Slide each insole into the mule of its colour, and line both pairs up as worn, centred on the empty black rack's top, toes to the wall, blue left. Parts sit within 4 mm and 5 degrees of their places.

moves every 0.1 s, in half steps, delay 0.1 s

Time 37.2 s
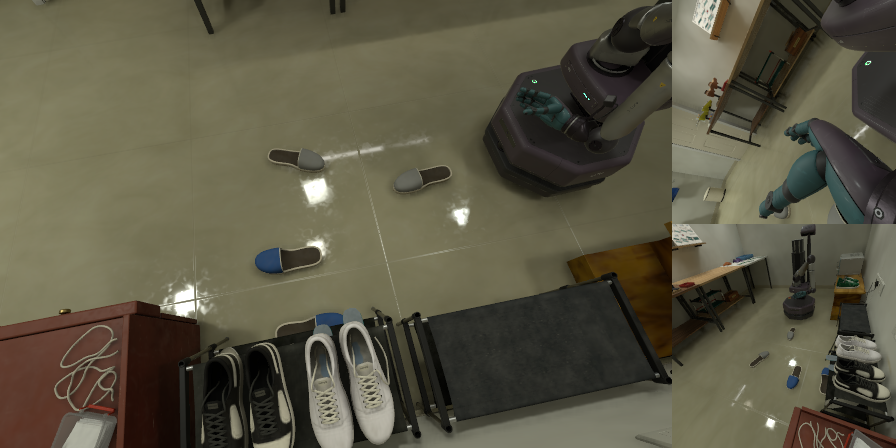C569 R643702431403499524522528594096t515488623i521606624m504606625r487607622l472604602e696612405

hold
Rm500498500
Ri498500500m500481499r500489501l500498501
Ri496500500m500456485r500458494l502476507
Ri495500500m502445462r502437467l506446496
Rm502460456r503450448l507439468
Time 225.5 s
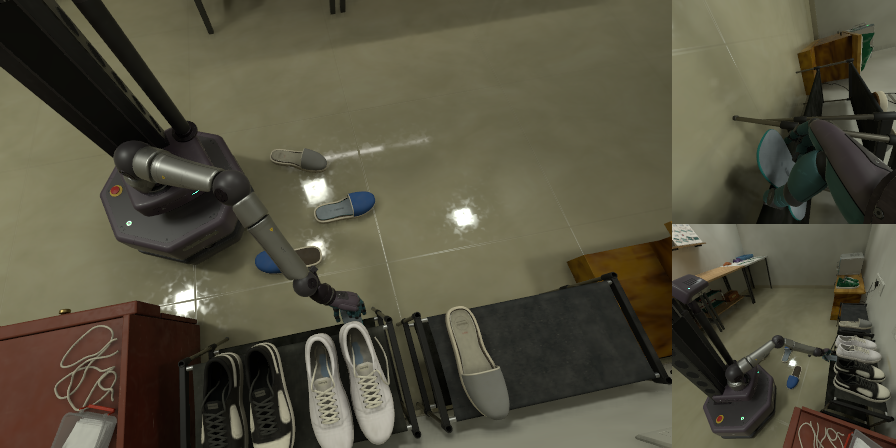C569 R506783278515581444597499526052t515501625i515592626m506543574r491540566l478539559e425692354

hold
Rt500511500i500490500
hold
Rt500510500i500491500
Rt500499500i500501500
Rt500504500i500495500m500500498r499501498l501500499
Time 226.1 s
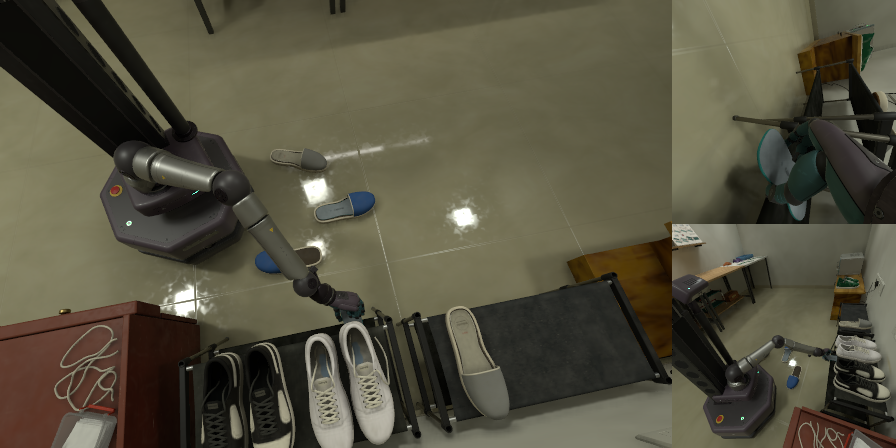C569 R506783278515581444597499526041t515508625i515585626m506543574r491540566l478539559e425692354

Rt501510500i501489500m500500497r500500497l501500497
R497494504t501513499i501487499m500500497r500500497
R496488511t501514499i501487499m500500497r500500497l501500497
R491476535i501487499m500500497r500500497
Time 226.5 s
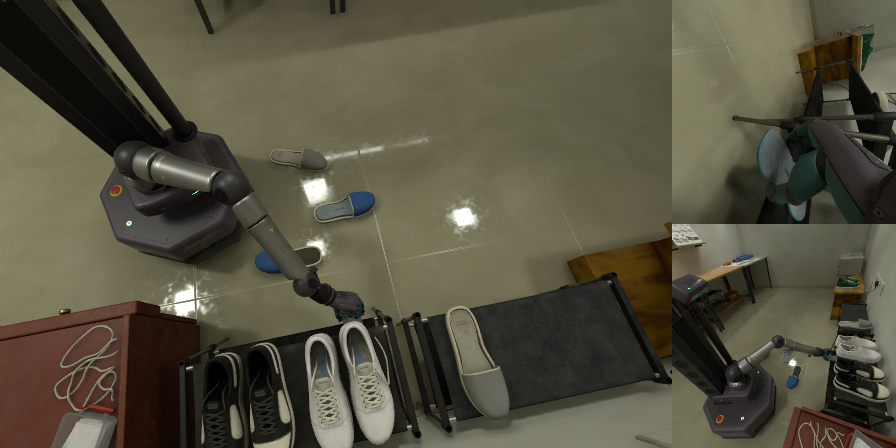C569 R506783278515581444597499526040t515508625i515584626m506543572r490540563l479539557e425692354

R483460570t500514499m500500497r500500497l500500498
R475450589m500500497r500500497l500500498e505418574
R476452587
R478458573m500500497r500501497l500501498
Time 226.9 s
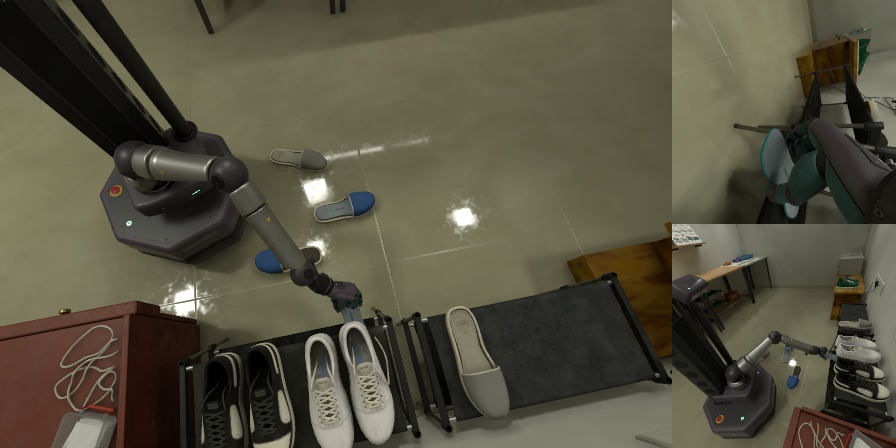C569 R504778287516581444597499526040t515509625i515584626m506544568r491540560l479539554e425682361

R480462563
R480462561m500500497
R482460562m500501498r499501499l500501499
R482460562
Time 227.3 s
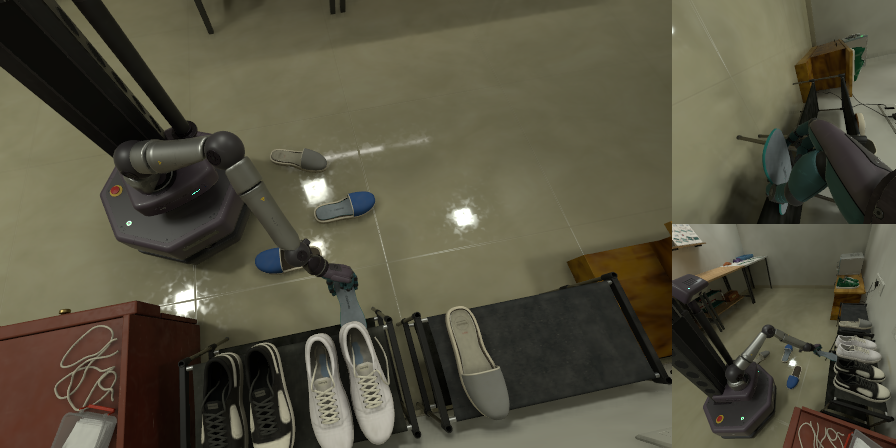C569 R501771299516581444597499526040t515509625i516584626m506544565r491541557l479540552e424672372

R482458562
R481454570m500501499r500501499l500501499
R476446585
R467448591e465442581
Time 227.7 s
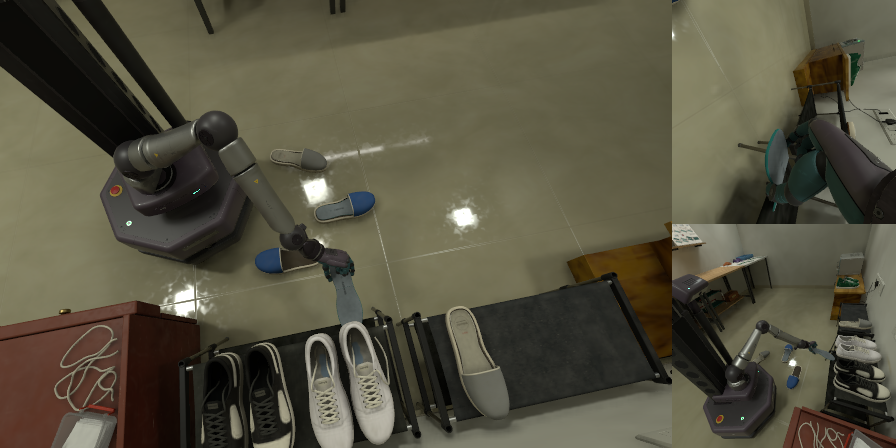C569 R498764310516581444597499526040t515509625i516584626m506545563r490541557l478541551e421663381

R452458583
R435476565
R420490548
R414500535
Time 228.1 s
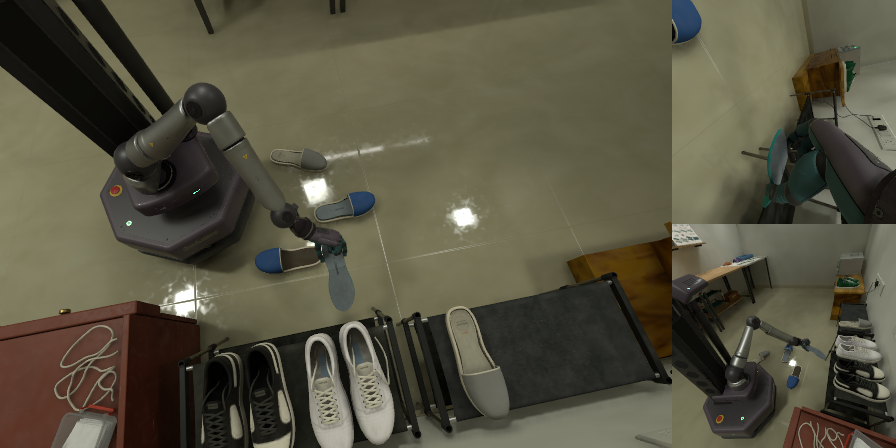C569 R491757324516581444597499526041t515509625i516584626m506545563r490542556l478542551e415654394

R420506526
R440504517
R466502510
hold
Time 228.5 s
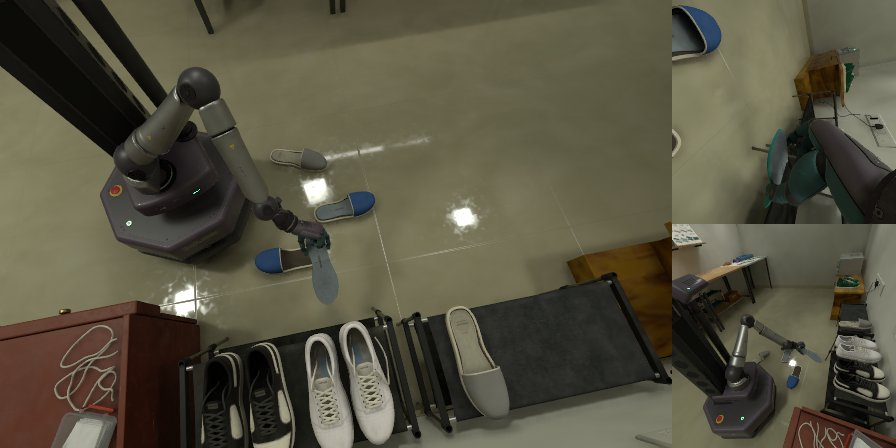C569 R477758330516581444597499526041t515509625i516584626m506545563r490542556l478542551e412651402

hold
hold
hold
B496501498
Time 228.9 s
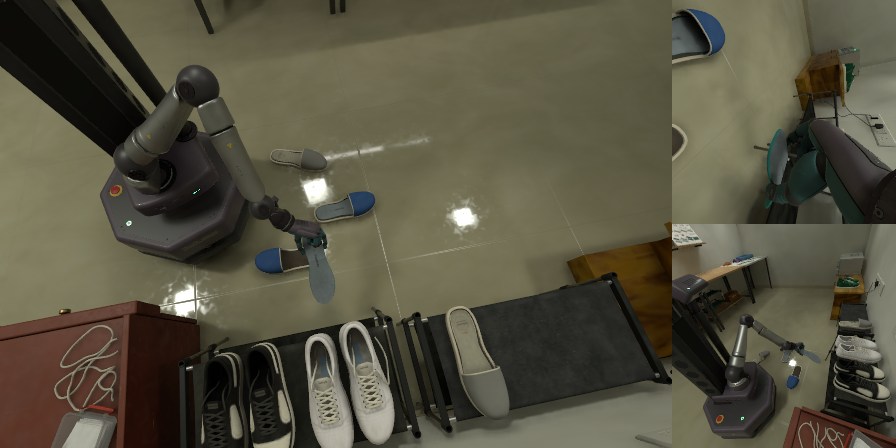C569 R475758330516581444597499526041t515509625i516584626m506545563r490542556l478542551e411651403

B487504495
B475507490
B462510484
B452513479
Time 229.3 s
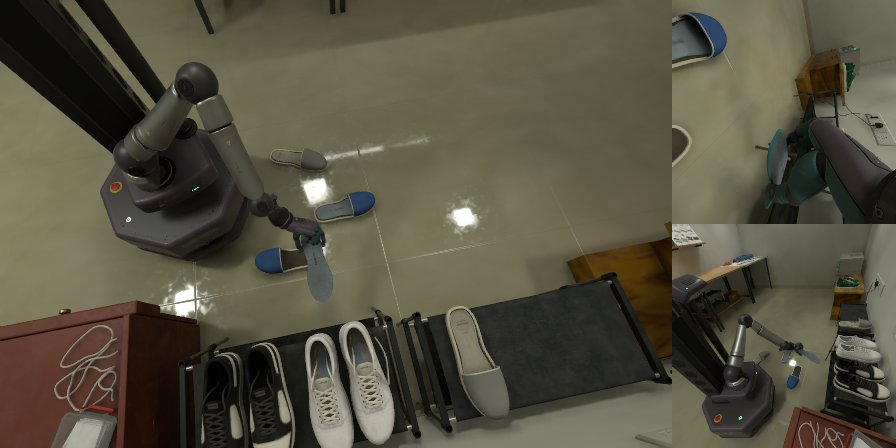C569 R473758333515582444597499524041t515509625i516584626m506545563r490542556l478542551e410651407

B445516476
B440517475
B438518473
B438518473
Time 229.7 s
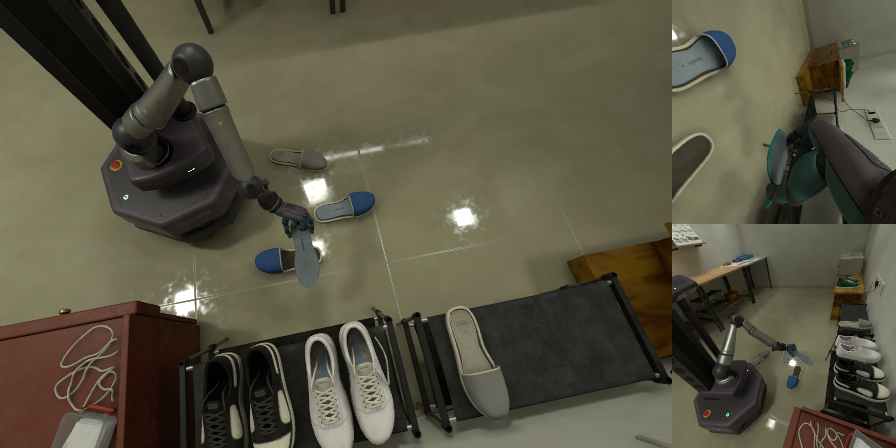C569 R462758346511581443598499518041t515509625i516584626m506545563r490542556l478542551e404651424

B441517474
B447515477
B455512481
B465510485
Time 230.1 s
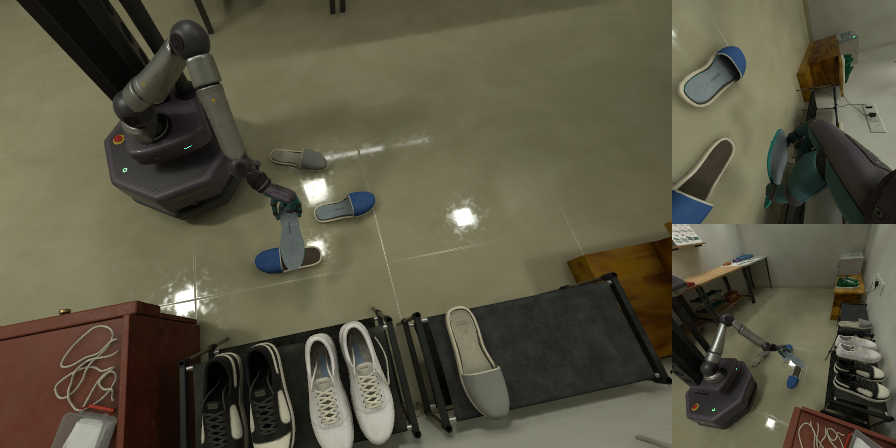C569 R451758362507581442599499510041t515509625i516584626m506545563r490542556l478542551e399651444

B477506490
B489503495
B494503497
B487509493
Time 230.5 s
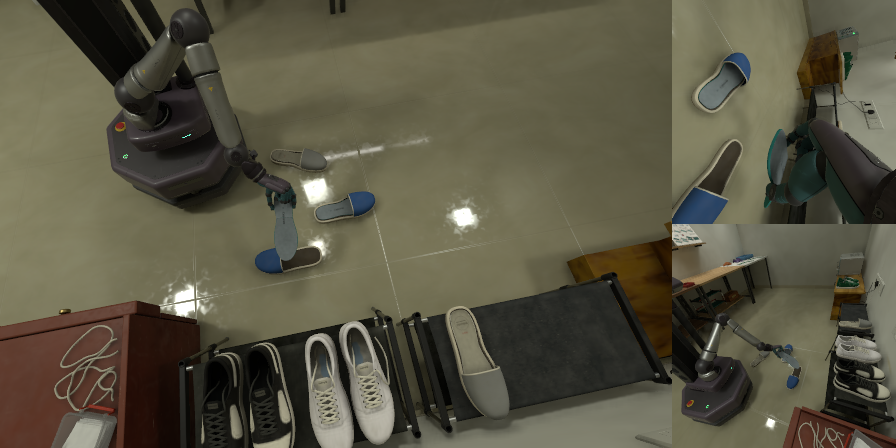C569 R447757370505581442600499507041t515509625i516584626m506545563r490542556l478542551e398651453

B475517487
B462524482
R500498502498500500500 B454529478
B449533475
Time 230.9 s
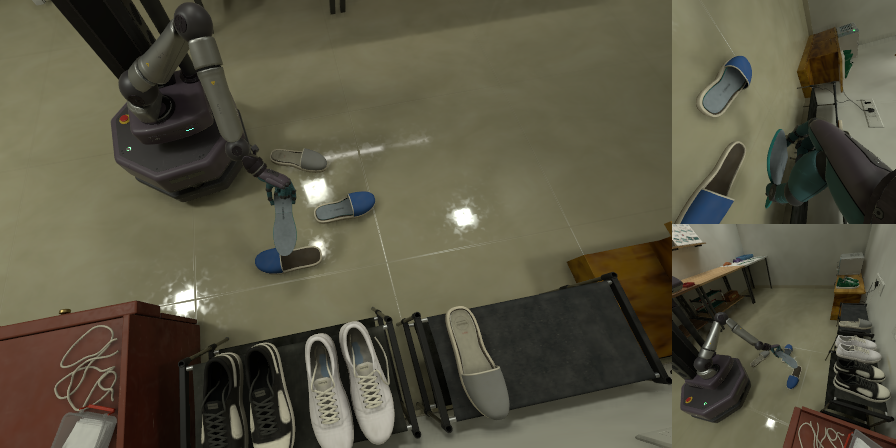C569 R446758376503582442600499504041t515509625i516584626m506545563r490542556l478542551e400651461

B447535474
B448535474
B452532476
B458527479
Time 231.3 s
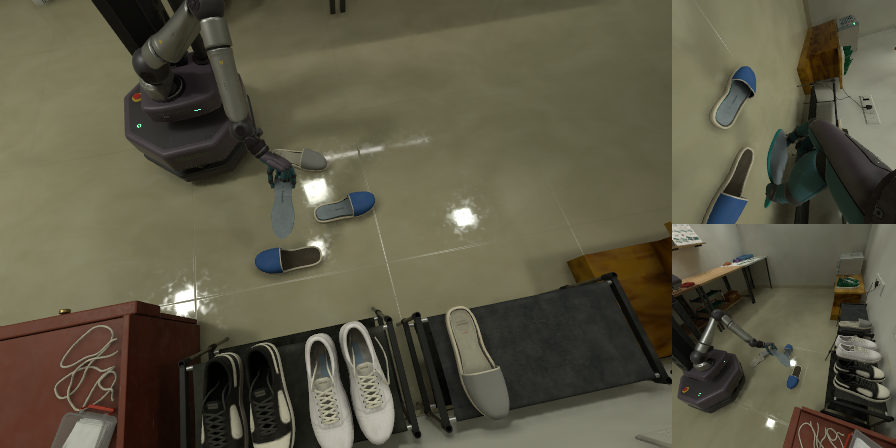C569 R445758393498581441600499496041t515509625i516584626m506545563r490542556l478542551e406651481

B466522483
B477515488
B489507494
B494505497
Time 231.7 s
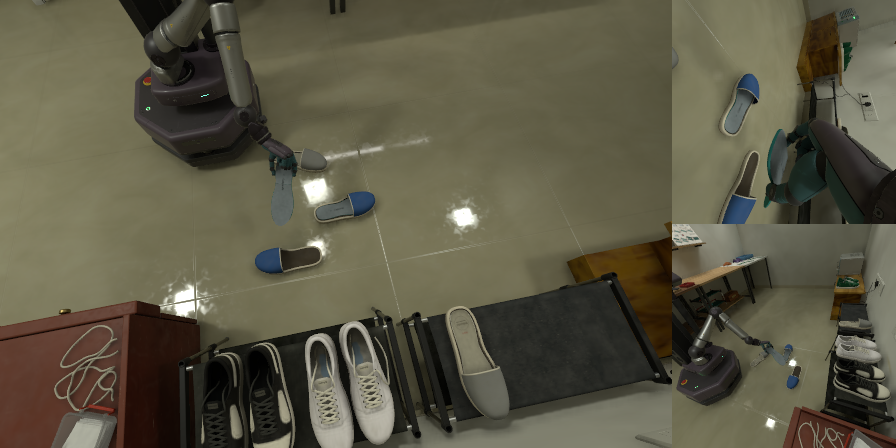C569 R446758404495581442600499491041t515509625i516584626m506545563r490542556l478542551e411651495

B490513493
R500498500 B479525486
B469536480
B463543477
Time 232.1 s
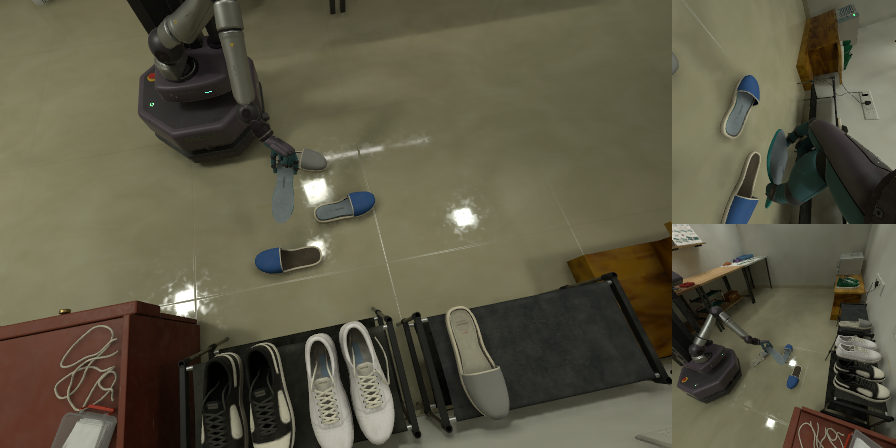C569 R447758407494581442599499489041t515509625i516584626m506545563r490542556l478542551e415651498

B462545476
B465542477
B470535480
B478526485
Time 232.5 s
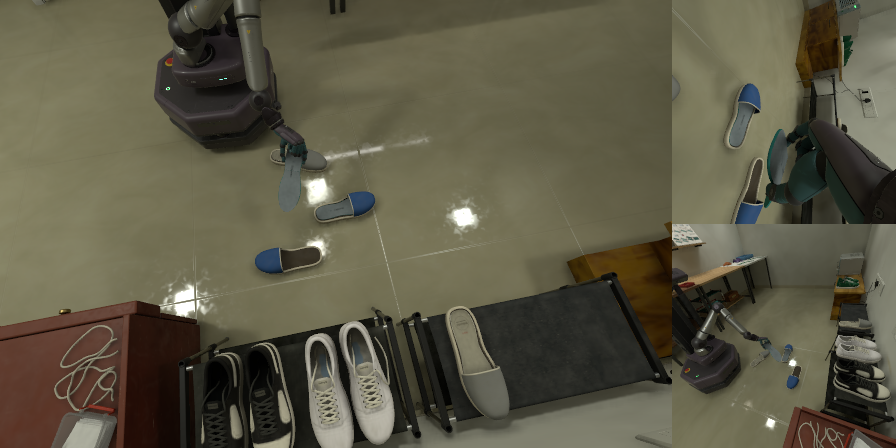C569 R455758418490581442598499482041t515509625i516584626m506545563r490542556l478542551e428651512

Rt501514499r500501500 B488514492
B495507496
B495511495
B490524489
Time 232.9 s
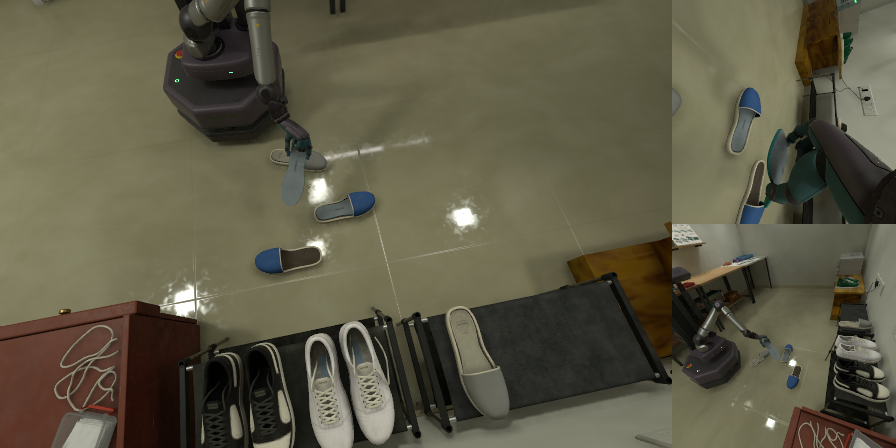C569 R458758423488581443598499479041t515509625i516584626m506545563r490543556l478542551e434651517

B484539483
B479549478
B476555475
B475557474
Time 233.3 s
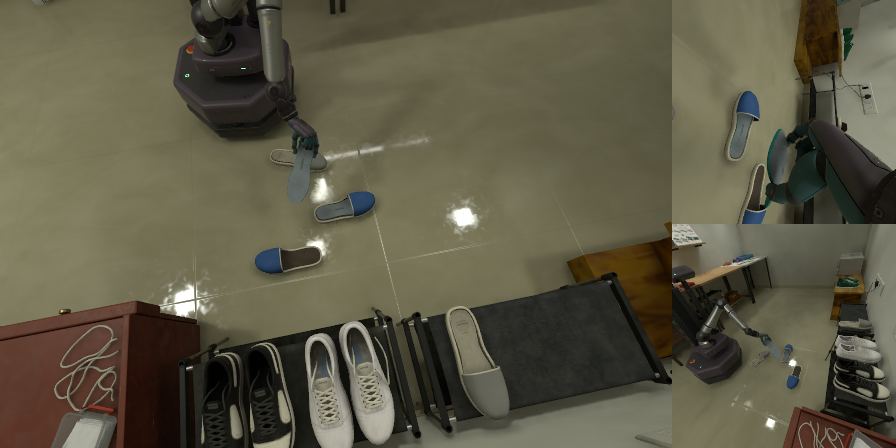C569 R466758426486581443597499475041t515509625i516584626m506545563r490543556l478542551e447651521

B476556474
B478551476
B482543480
B486531486
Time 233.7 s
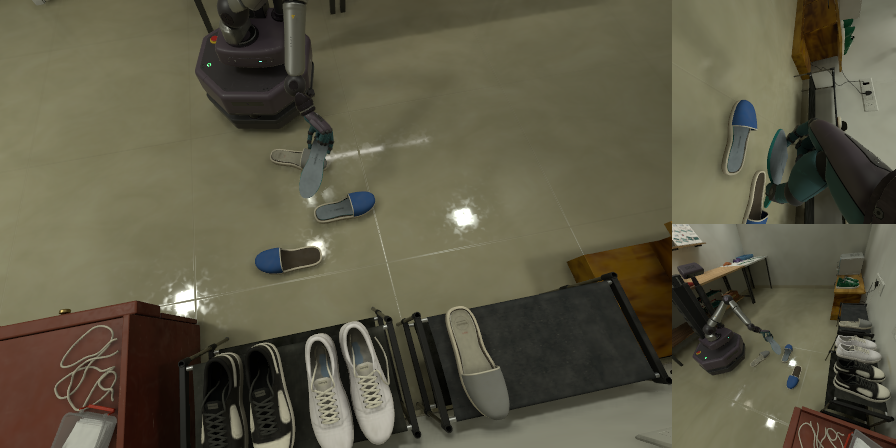C569 R479758430481581445594499467041t515509625i516584626m506545563r490543556l478542551e467651527

B492518492
B497507496
B500506497
B500514494
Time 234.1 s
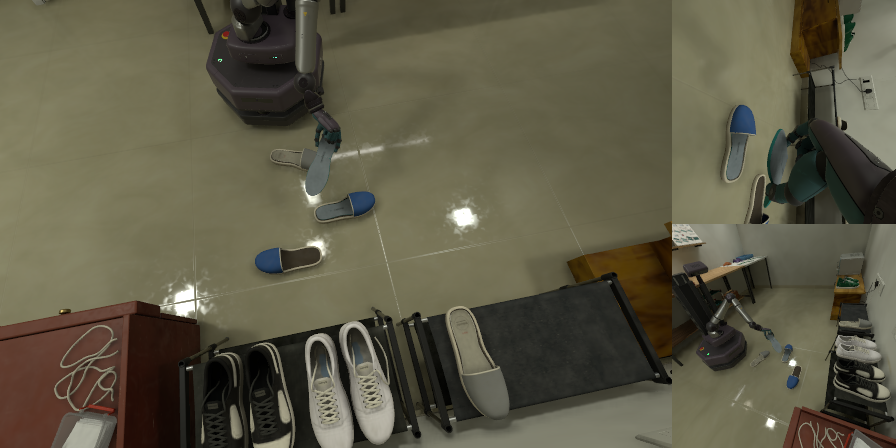C569 R485758432480581445593499464041t515509625i516584626m506545563r490543556l478542551e476651528

B500525490
B499535486
B499543482
B499550479
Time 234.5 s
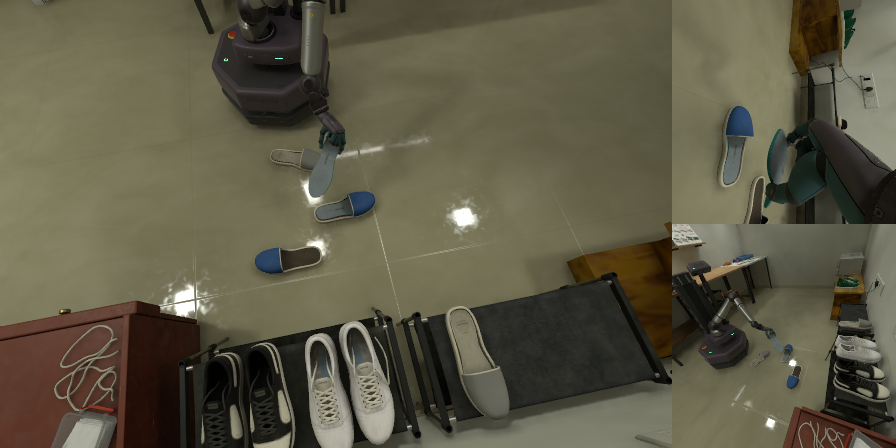C569 R490758429478581446592499462041t515509625i516584626m506545563r490543556l478542551e484651526

B499556476
B499562474
B499566473
B499569472
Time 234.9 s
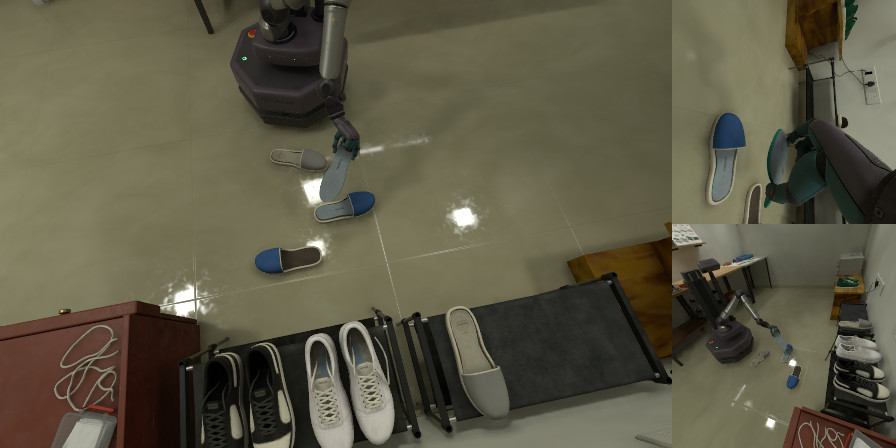C569 R504758422475581447590499456041t515509625i516584626m506545563r490543556l478542551e504651519

B499570470
B500571469
B500571470
B500570471
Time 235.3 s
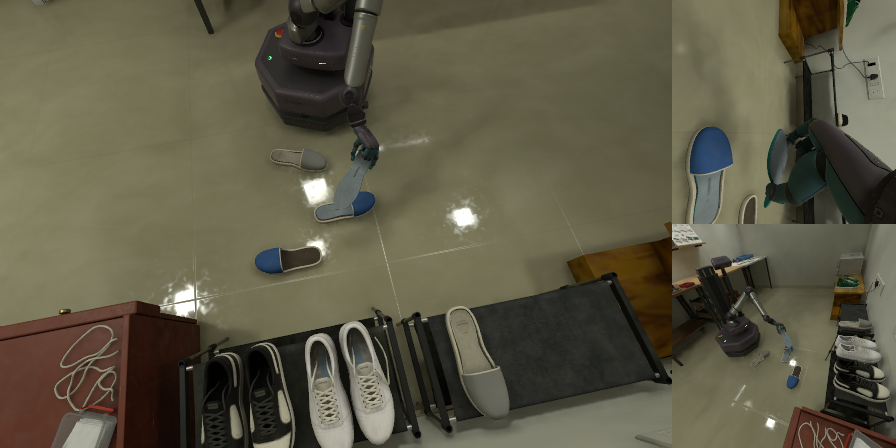C569 R520758413470581450585499448041t515509625i516584626m506545563r490543556l478542551e529651509

B499567472
B499562474
B499557476
B499550479
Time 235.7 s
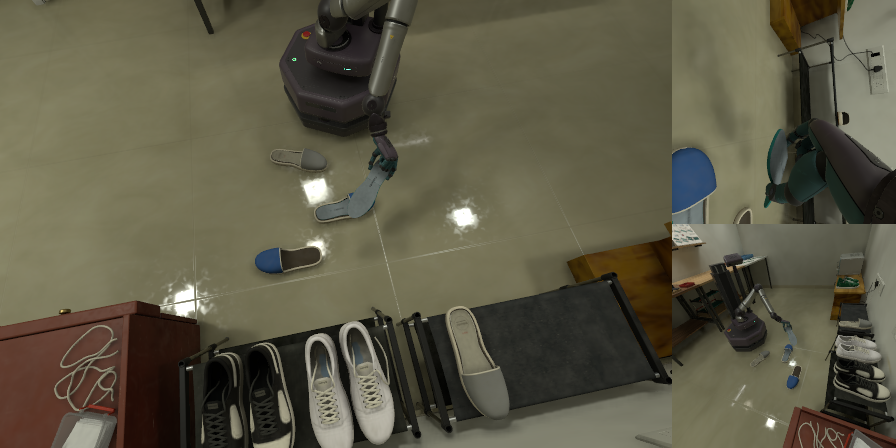C569 R536758402466581452581499441041t515509625i516584626m506545563r490543556l478542551e552651497

B499543482
B499535485
B500527488
B500518492
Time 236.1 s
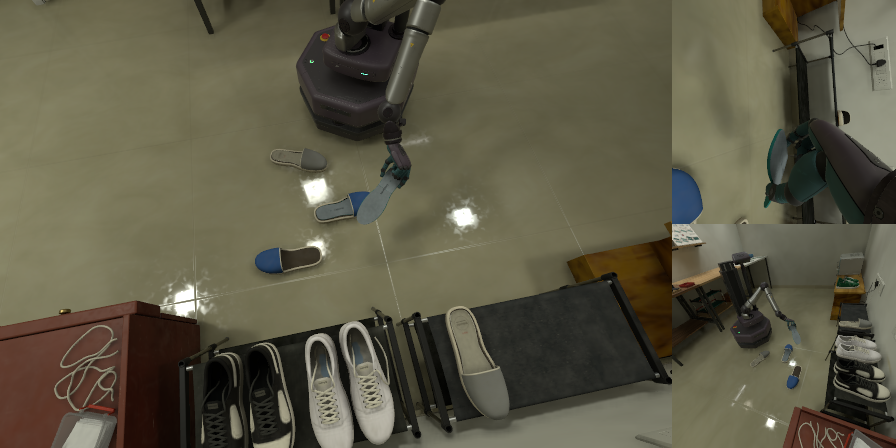C569 R545758394463581454577499437041t515509625i516584626m506545563r490543556l478542551e567651489

B500509497
B500506498
B502511495
B505522490
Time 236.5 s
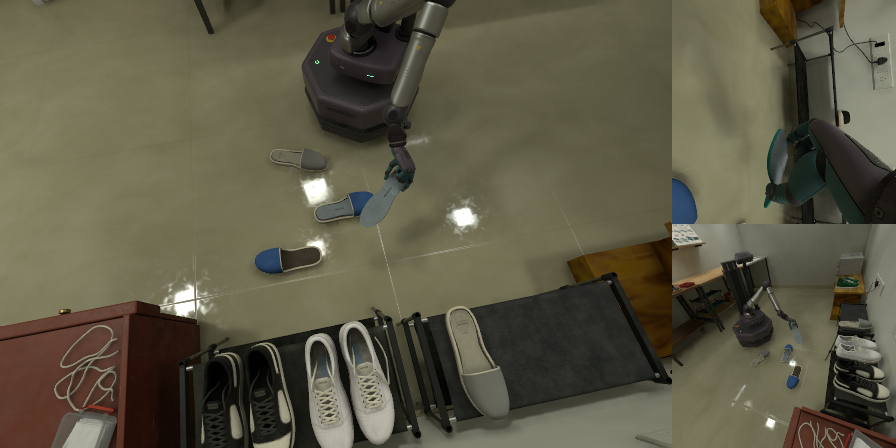C569 R548758392463581455576499436041t515509625i516584626m506545563r490543556l478542551e571651486

B508534486
B511544482
B513552479
B514558476
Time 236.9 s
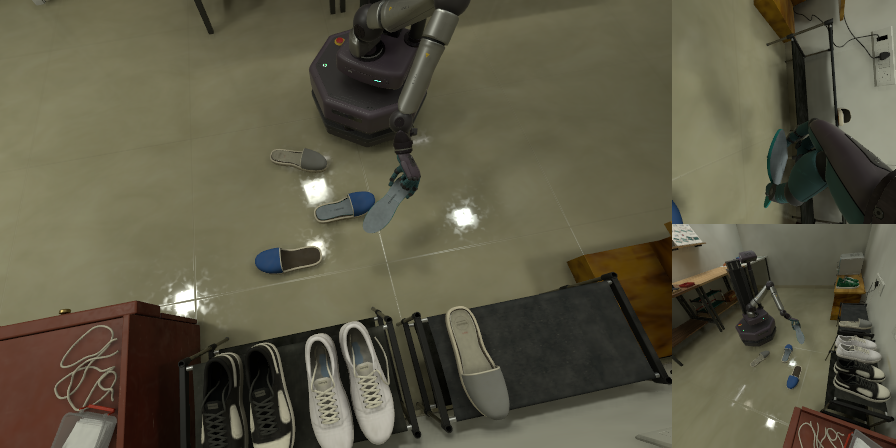C569 R552758383461581456574499433041t515509625i516584626m506545563r490543556l478542551e579651476

B515562473
B516565472
B517566472
B517566472
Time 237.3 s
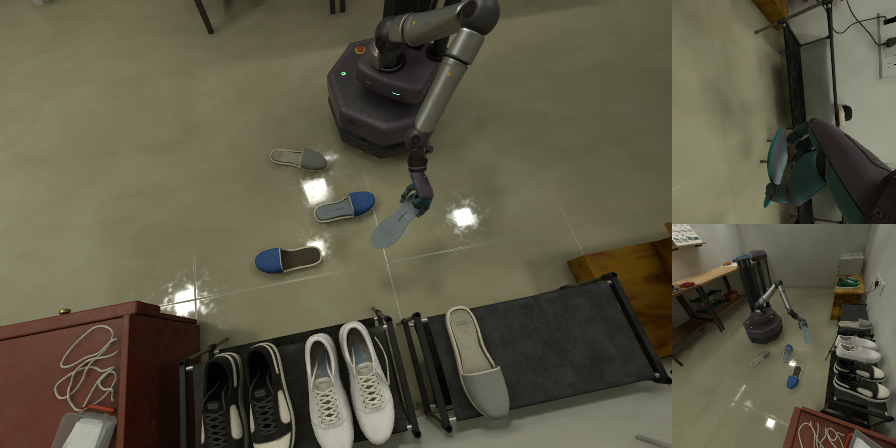C569 R561758365458581460569499427041t515509625i516584626m506545563r490543556l478542551e595651456

B516563473
B514558475
B513552477
B511545480
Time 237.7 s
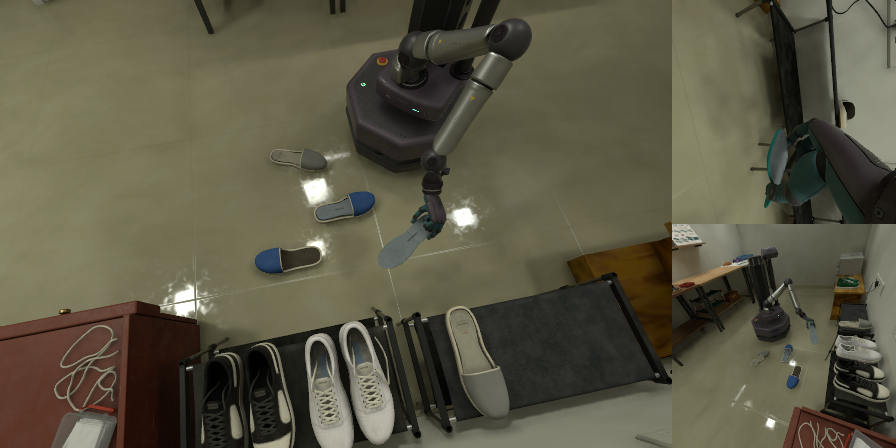C569 R568758345455581463563499422041t515509625i516584626m506545563r490543556l478542551e609651433

B509537484
B506527489
B504516494
hold
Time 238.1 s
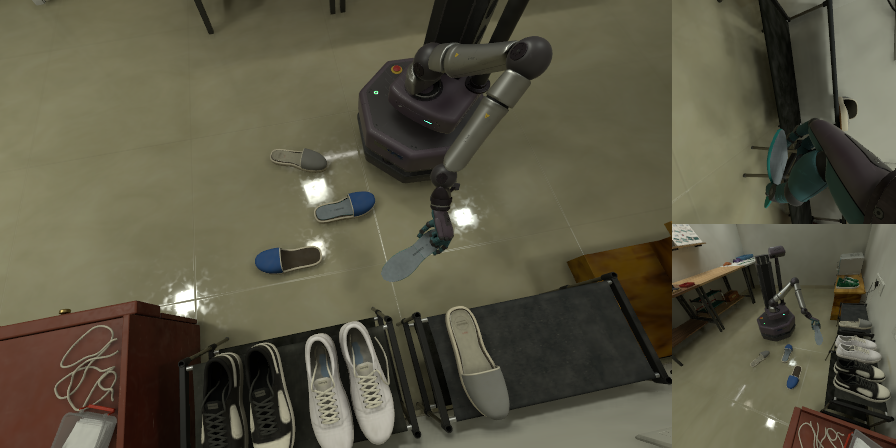C569 R572758333453581465559499419041t515509625i516584626m506545563r490543556l478542551e617651419

hold
hold
hold
hold
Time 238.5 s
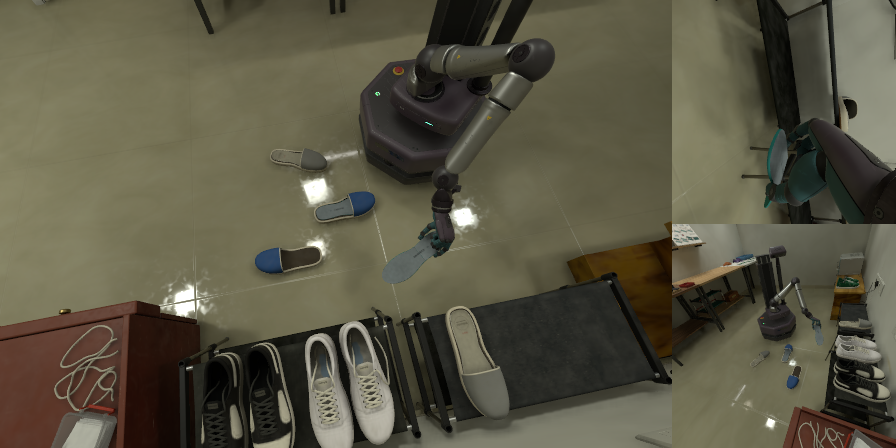C569 R572758332453581465558499419041t515509625i516584626m506545563r490543556l478542551e618651417

hold
R464510508500508500500
R426522513500516500500
R390530520500522500500
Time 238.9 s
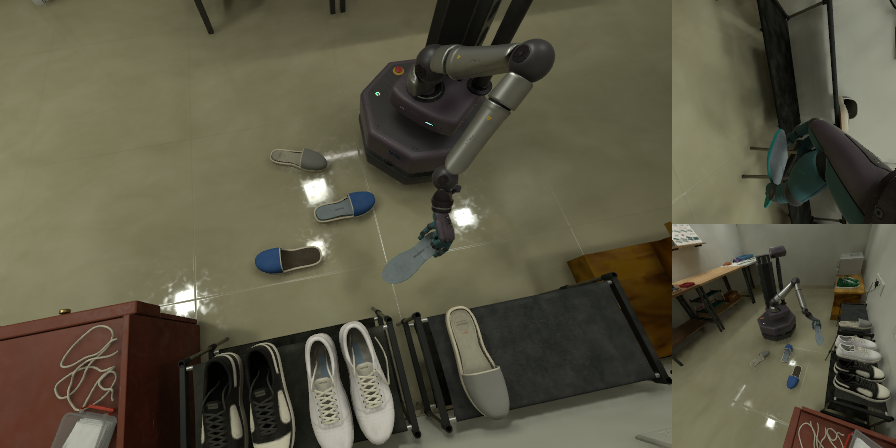C569 R571758332453581466558499418041t515509625i516584626m506545563r490543556l478542551e618652417

R376530524500522500500e466534451
R369528527500522500500e459536450
R367526526500522500500e450536450
R369528525500522500500e444538449
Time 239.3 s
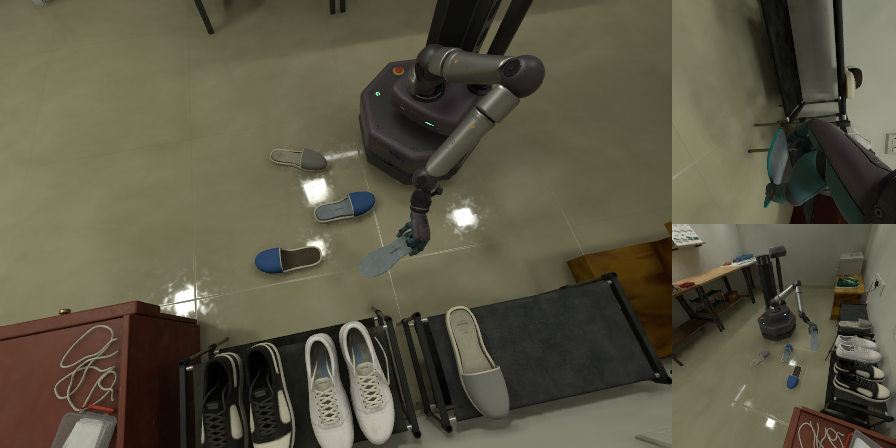C569 R551764336449581473547500412041t515509625i516584626m506545563r490543556l478542551e612657409

R369532525500522500500e438542450
R372540523500522500500e434548449
R374546523500520500500e430556450
R378554520500520500500e428562452
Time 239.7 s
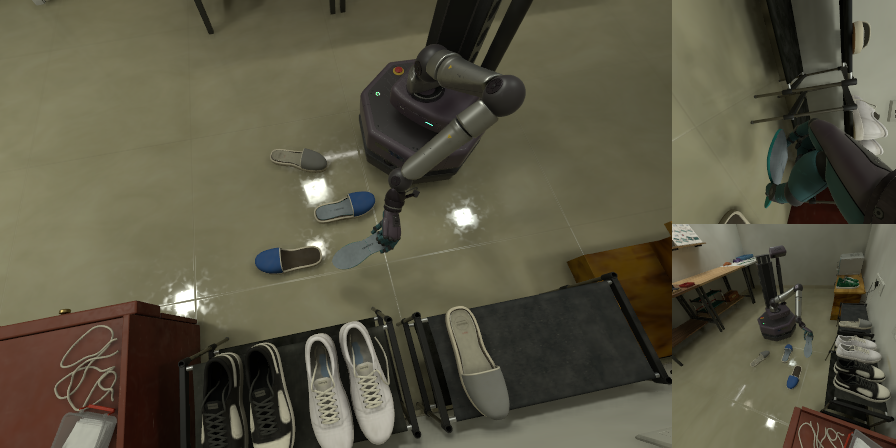C569 R528769340446581480535500406041t515509625i516584626m506545563r490543556l478542551e602664400

R381562519498518500500e427572454
R387570518498518500500e426580458
R393576517500518500500e430588463
R408574511500516500500e434580471
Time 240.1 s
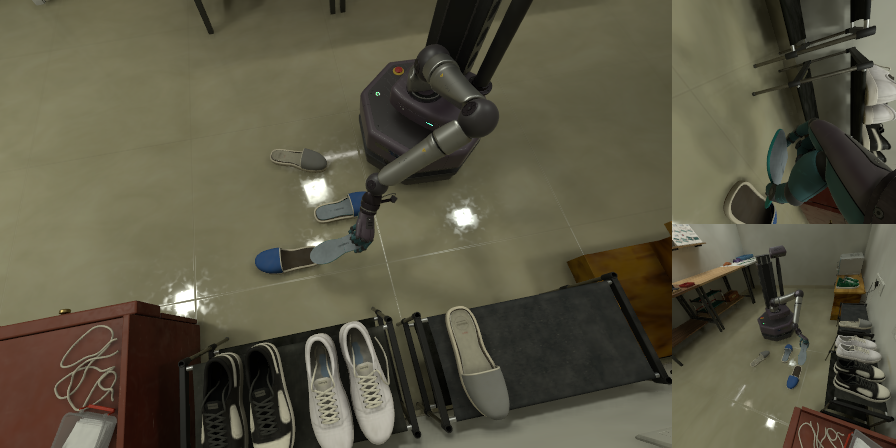C569 R507780344444582486524500403041t515509625i516584626m506545563r490543556l478542551e589675392

R427566509500512500500
R454544506
hold
hold
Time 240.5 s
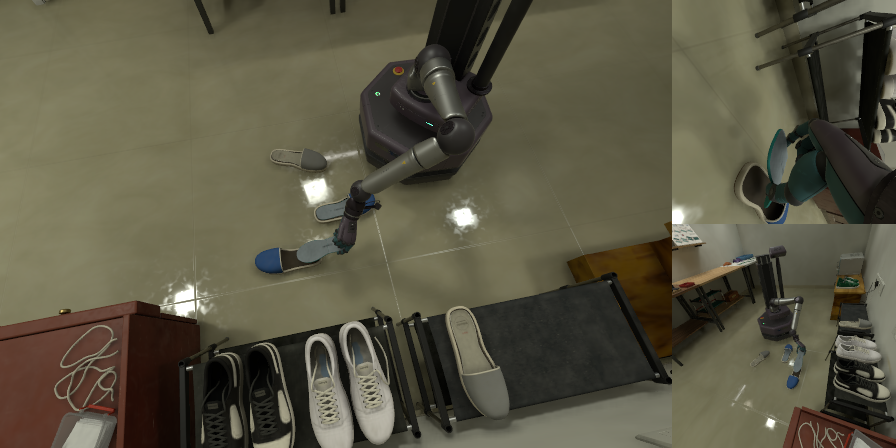C569 R494792346443582491516500401041t515509625i516584626m506545563r490543556l478542551e578687388

hold
hold
hold
hold
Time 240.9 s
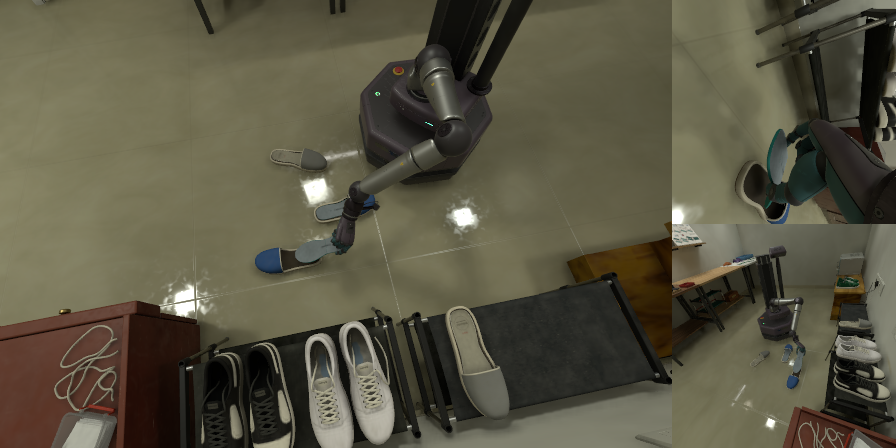C569 R493792346443582491516500401041t515509625i516584626m506545563r490543556l478542551e578688388

R488524500498502500500
R474548497
R466570498
R462574495
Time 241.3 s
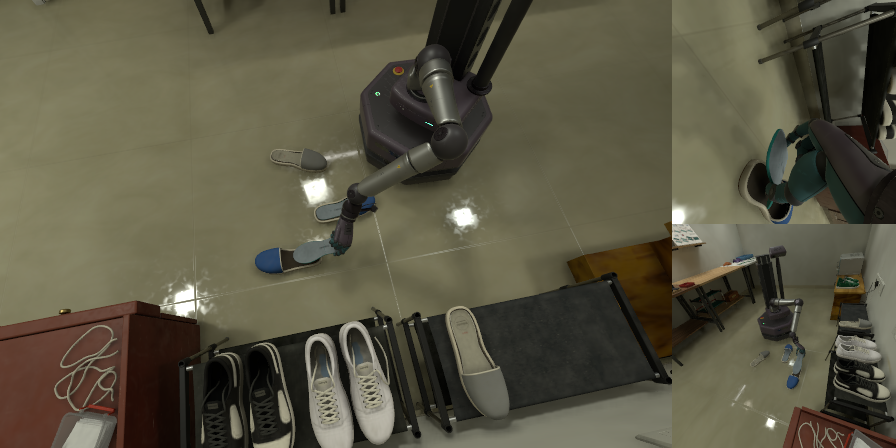C569 R490798345443582491515499401041t515509625i516584626m506545563r490543556l478542551e576691388

R450576493
R435572490e436584504
R419560487e421572512
R409544487e417562517
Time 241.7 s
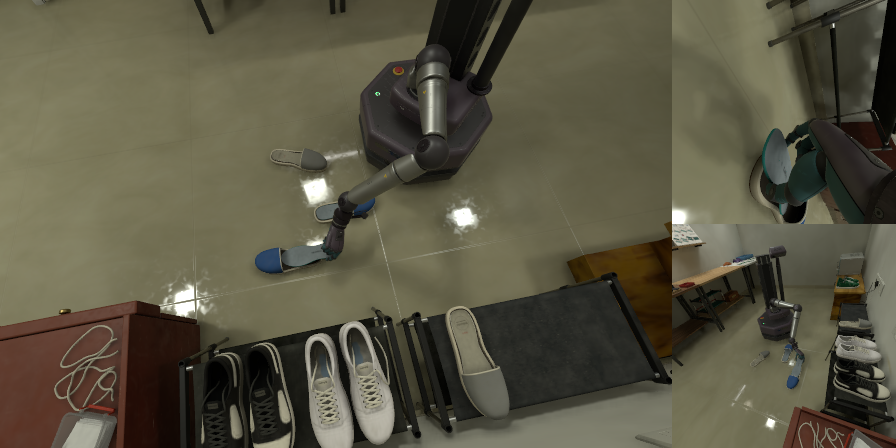C569 R481811344444582491515499401041t515509625i516584626m506545563r490543556l478542551e567704387

R407530485498500502500e412548522
R415524486e416542525
R425518488e430538526
R439512491t500510499i500490499e441532524
